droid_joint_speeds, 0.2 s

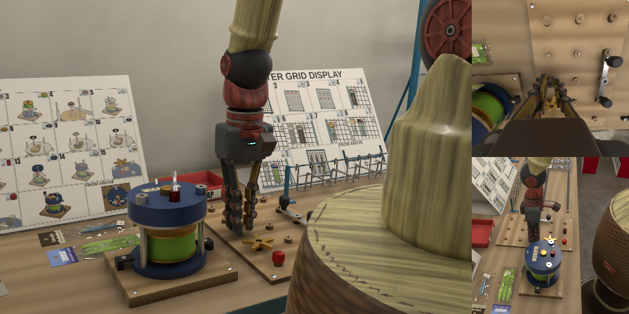R joints 39 11 45 105 1 19 0, 367 -270 38, 0 0 -100, -64 -77 0, 15. Torso joints 271. Camera 84 472 385, 36 -89 -28, -93 -38 2

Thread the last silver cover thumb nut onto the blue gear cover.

[0.00, -0.09, -0.05, 0.05, 0.00, 0.09, -0.13, 0.94, 0.000]
